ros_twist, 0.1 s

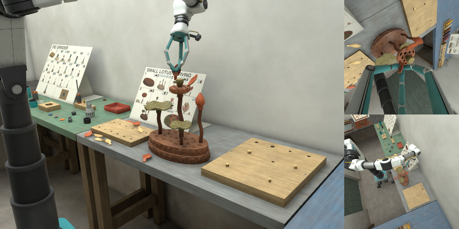R 547 -291 327, -48 -31 -82, -67 -46 57, 4, tips 0 -13 199, 3 4 199, -5 4 199. Base. Camera -303 -1208 543, 63 71 -31, 74 -68 -4

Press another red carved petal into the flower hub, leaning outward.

twist: {linear: {x: 0.015, y: -0.021, z: -0.033}, angular: {x: 0.02, y: 0.01, z: 0.06}}
gripper: {position: 0.004}
thumb: {thumb_x: 0.000, thumb_y: 0.000, thumb_z: 0.000}
index: {index_x: 0.000, index_y: 0.000, index_z: 0.000}
middle: {middle_x: 0.000, middle_y: 0.000, middle_z: 0.000}
cmd_vel: {linear: {x: 0.000, y: 0.000}, angular: {z: 0.00}}
